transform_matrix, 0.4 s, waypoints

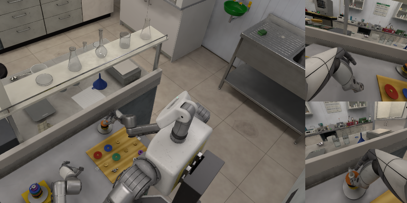R 629 -142 87, 48 47 -74, 69 -73 -1, 16, tips 15 28 134, 16 74 136, 6 47 80, -11 44 71. L 520 232 98, 22 -68 -70, -95 -31 0, 45, tips 12 -9 134, 16 -93 136, 7 -47 81, -11 -43 72. Camera -155 612 1523, 35 -58 -74, -77 -63 13
right matrix: 0.543 0.688 0.482 0.629 0.505 -0.726 0.467 -0.142 0.671 -0.010 -0.741 0.087; gripper: 0.016; thumb: 0.015 0.028 0.134; index: 0.016 0.074 0.136; middle: 0.006 0.047 0.080; ring: -0.011 0.044 0.071
left matrix: 0.218 -0.951 0.219 0.520 -0.669 -0.309 -0.676 0.232 0.711 0.001 -0.703 0.098; gripper: 0.045; thumb: 0.012 -0.009 0.134; index: 0.016 -0.093 0.136; middle: 0.007 -0.047 0.081; ring: -0.011 -0.043 0.072

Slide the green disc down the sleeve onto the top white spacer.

right matrix: 0.523 0.715 0.464 0.563 0.525 -0.699 0.485 -0.134 0.671 -0.010 -0.741 0.109; gripper: 0.029; thumb: 0.013 0.018 0.134; index: 0.016 0.083 0.136
left matrix: 0.218 -0.951 0.219 0.520 -0.669 -0.310 -0.676 0.232 0.710 0.001 -0.704 0.099; gripper: 0.044
